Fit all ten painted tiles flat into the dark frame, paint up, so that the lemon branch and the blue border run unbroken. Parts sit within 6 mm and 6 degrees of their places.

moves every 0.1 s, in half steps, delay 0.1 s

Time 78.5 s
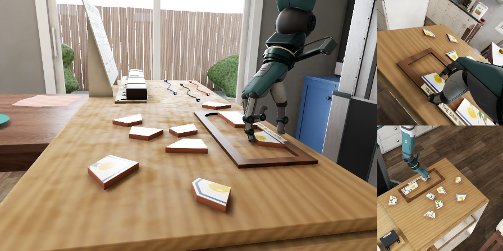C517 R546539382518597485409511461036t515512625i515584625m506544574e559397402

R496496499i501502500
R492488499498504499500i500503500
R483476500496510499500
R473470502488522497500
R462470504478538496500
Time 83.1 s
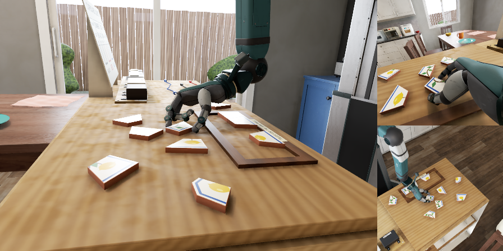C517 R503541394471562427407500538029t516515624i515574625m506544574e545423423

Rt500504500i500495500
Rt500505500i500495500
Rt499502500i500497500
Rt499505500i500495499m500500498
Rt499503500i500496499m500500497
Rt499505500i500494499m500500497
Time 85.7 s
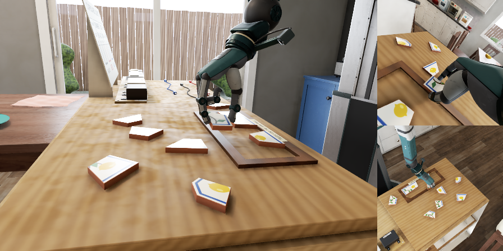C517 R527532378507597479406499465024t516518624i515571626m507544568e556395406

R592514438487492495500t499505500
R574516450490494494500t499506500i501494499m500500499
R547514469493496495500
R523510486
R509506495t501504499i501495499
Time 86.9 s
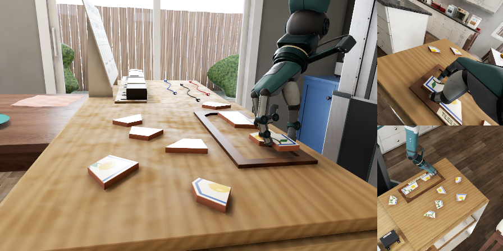C517 R546536365513595470408500460024t515517624i516570625m507544568e564399396

R497506497502502494500
R495510496506504490500
R493514495508506486500
R493510495506504490500
R496506499505502493500
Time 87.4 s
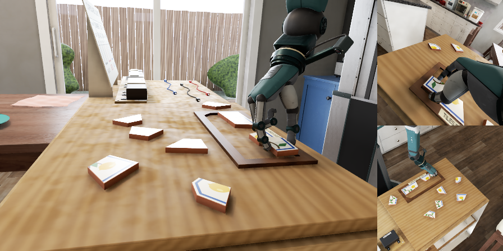C517 R546539364520595474407509463024t515517624i516570625m507544568e564400396

Rt502505500i500496499
hold
R500500500
hold
hold
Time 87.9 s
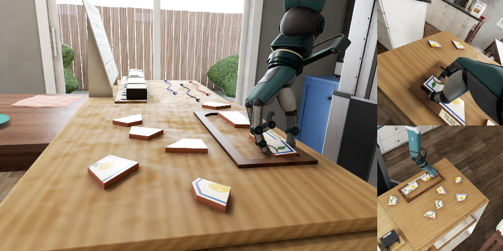C517 R545539364521595475407511464024t516517625i515571625m507544568e564400396

hold
hold
R499500502503498499500
R499500502504496500500
R498500499504494501500
R500500500
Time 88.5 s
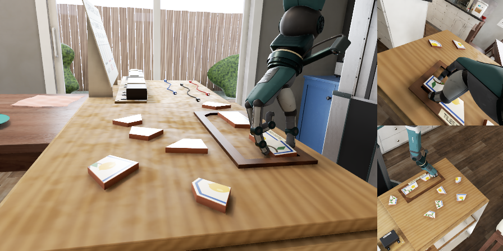C517 R545540364522595478408512462024t516517625i515571625m507544568e564399396

R500500500502498501500
hold
hold
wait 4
Rt500502500i500498500
R500498500t501500500i500499500
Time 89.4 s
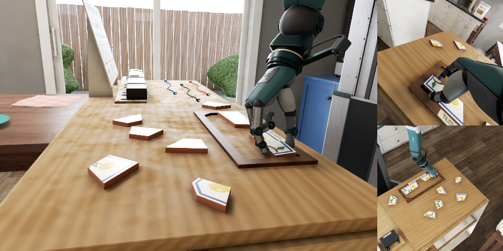C517 R545540364522595479409512461025t516517625i515571625m507544568e564399396

Rt500498500i500502500
Rt500496500i500504500
Rt499494500i500509500m500500502
Rt499497500m500500504
Rt499500500i500505500m500500505
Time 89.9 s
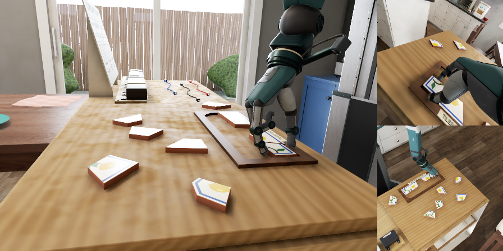C517 R545539364522595479409512461032t516513625i515577626m507544569e564399396

Ri500501500m500500504
R502500505
R506500513m500500502
R510498517
R514498512
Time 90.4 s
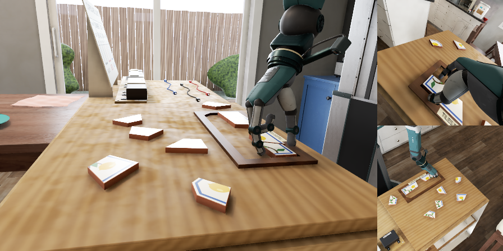C517 R546539366521595479409512461033t515513625i515580626m507543574e564399396

R515500506500498500500
R516502504
R512502503
R506500500
hold
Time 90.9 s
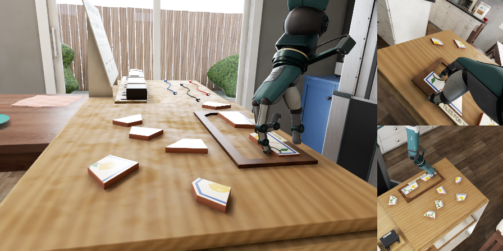C517 R549539367522595479409512460034t515514625i515582626m507543574e565398395

hold
R500498500t500493500i501504500
R496494500t500490500i501508500
R486482503498504499500i501509500
R474472507496512499500i500505500
R452466517493524497500i500501500
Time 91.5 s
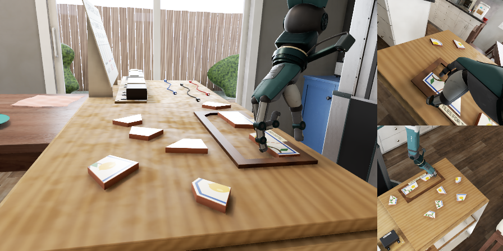C517 R547537368521595478408512462047t515505625i516591626m507543574e564395397

R429466532486534497500
R411470540483544495500
R402480547481548494500
R396488549480550496500
R394496550478548496500
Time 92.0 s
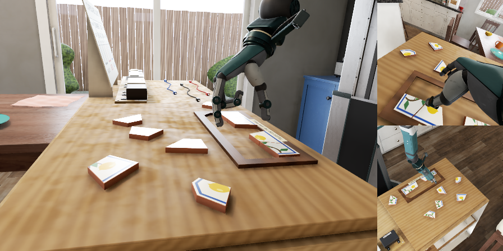C517 R526529376514590458401513496048t515503625i516591626m507543574e554392409

R391504551477548497500
R392510554477546497500
R397516552479542498500
R408520547480536501500
R431518537487526501500
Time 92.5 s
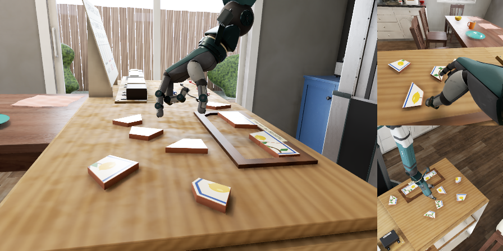C517 R497531387495579439408520534048t515503625i516591626m507543574e545401422

R458512524491516501500
R480506513496508500500
R493502506
R499500504
hold
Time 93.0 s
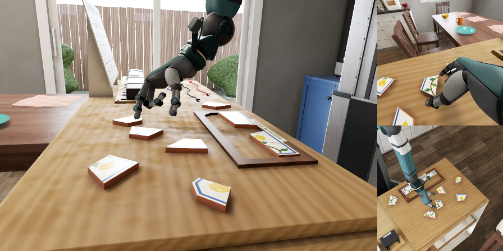C517 R489533391488575435412522542048t515503625i516591626m507543574e544404424

hold
hold
R500508500
R501516498
R497522490500498500500
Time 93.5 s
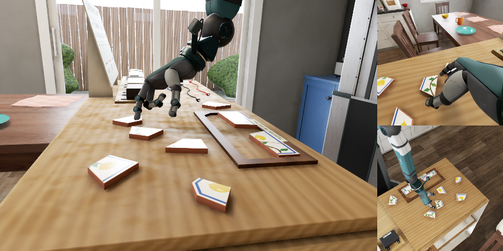C517 R489535391488575435412522542048t515503625i516591626m507543574e544406424

R493522480
R486516464500494500500
R481506449500492500500
R484502442500492500500
R492500439500490500500
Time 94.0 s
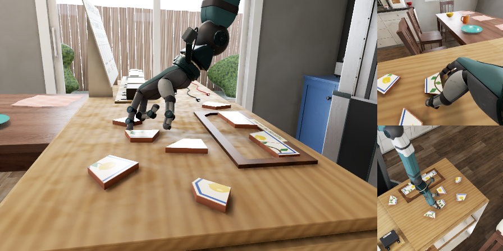C517 R486538380491575434410522537048t515503625i516591626m507543574e546412420

R505498439500490500500
R513496441499490502500
R516490455499490504500
R517484473497494507500
R508484501490498520500
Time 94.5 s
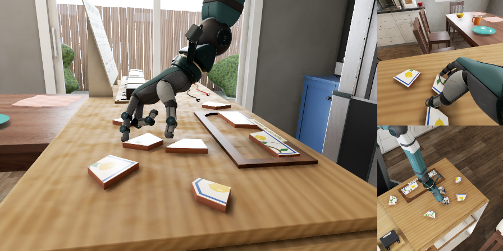C517 R489536367495574433406520529048t515503625i516591626m507543574e549413414

R502492522484502535500
R501502529484502535500
R502508522487502527500
R499506513491502516500
hold
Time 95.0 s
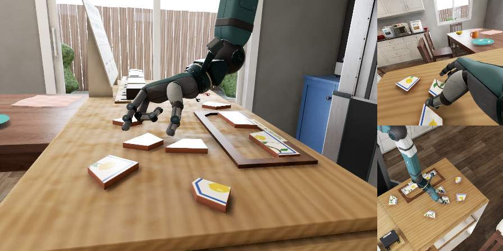C517 R488536372478563425404500529048t515503625i516591626m507543574e548420416

hold
hold
hold
R500512500t500504500i500496500
R498522499
R496524499i500496500
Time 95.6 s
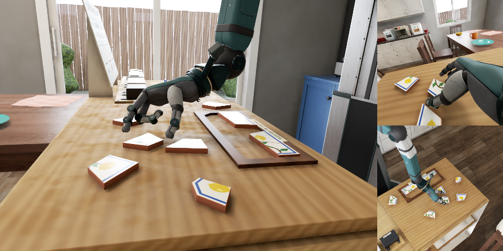C517 R488538372477562425404500529044t515506625i516588626m507543574e549423417

R497522501t500503500i500496500
R499512502t500503500i500496500
R499504502t500503500i500496500
Rt499503500i499496500
Rt499503500i499495500
Rt500503500
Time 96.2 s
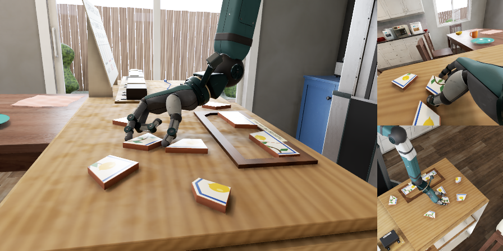C517 R488541372477562425404500529037t515510625i515581626m507543574e549426417

Rt500503500i500495500
Rt500504500i501495500
Ri500494500
Rt499499500i500499500
Rt499503499i500496499m500500499
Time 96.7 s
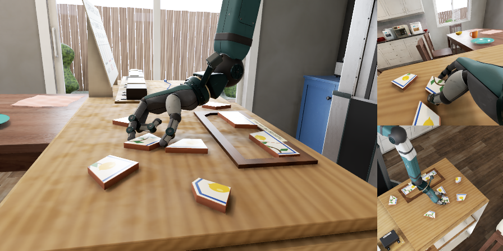C517 R488541372477562425404500529032t516513625i515576626m507543574e549426417

Rt500505499i501494499m500500497
Rt500507499
R500500500503500499500m500500497
R500498500510496497500t500506500i500494499m500500497
R499496497519490495500m500500497
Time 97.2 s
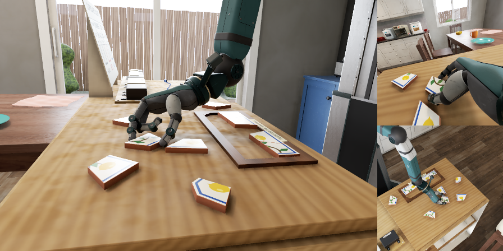C517 R488541372478564426404500529031t516513624i515575625m507544571e549425417

R496496494537480493500m500500497
R494494493553468491500
R495494491559458493500
R497494492560452496500
R497496492555446503500t497505500m500501499
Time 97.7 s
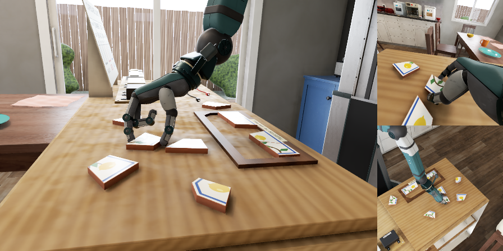C517 R487541371498589455400498501030t518514624i515574625m507544568e548414415

R499498491551442507500
R501498492547440512500
R501498492541440516500
R501490492533448515500
R504482495525462514500
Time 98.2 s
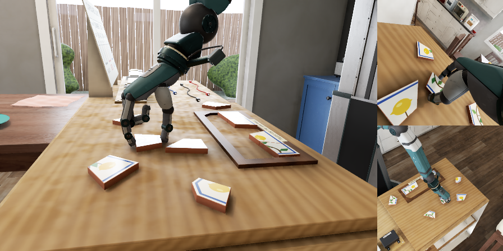C517 R487540371500600499414499450030t515514625i515574625m507545567e550412413

R517472505512480507500
R533466513502496501500
R564470528494508498500
R595480542490514494500t501506500
R613490552488516493500
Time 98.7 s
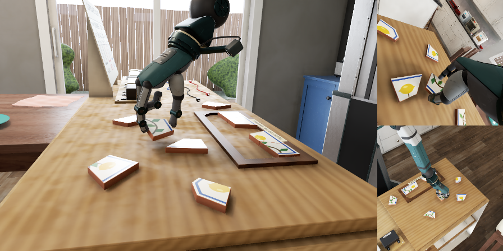C517 R498533376497600503419499442030t514514625i515574625m507545567e551398412

R620496555488516493500
R623502554487518490500
R621508553487518490500
R608514548488514491500
R589518540492512493500
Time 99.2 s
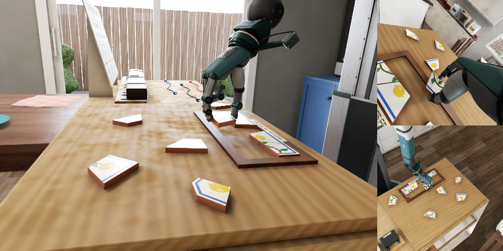C517 R530533390503600491411499455030t515514625i515574625m507545567e553393411

R557518525493508495500
R526512510
R509506504
R502502501501500498500
hold
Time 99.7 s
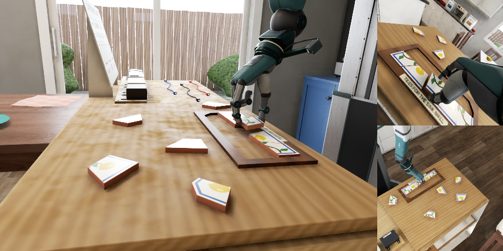C517 R540536394505599487409499459030t515514625i515574625m507545567e553397410

hold
hold
hold
hold
R499502497502500494500
R496506494504502491500
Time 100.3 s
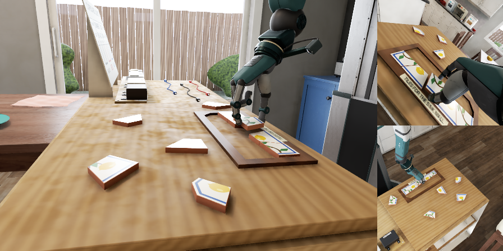C517 R540536394507599488409502459030t515514625i515574625m507545567e553396410

R494510493505502487500
R493514495505504487500t502505499i501496500
R496512499503502493500
R498508499
R500504500
